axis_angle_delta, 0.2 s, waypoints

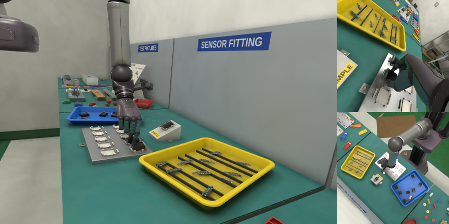R 430 -140 833, 0 0 -100, -1 -100 0, 15, tips 15 25 124, 15 65 126, 7 45 62, -11 43 56, -22 42 51. Base. Camera 208 -797 1096, 46 86 -23, 89 -46 7

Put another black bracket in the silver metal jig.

position: 0.0 0.0 -0.1; rotation: 0.06 -0.56 0.83 0.4; gripper: 1.8; thumb: 0.0 -0.3 0.0; index: 0.0 0.3 0.0; middle: 0.0 0.0 0.0; ring: 0.0 -0.1 0.0; little: 0.1 -0.2 0.1
base: 0.0 0.0 0.0
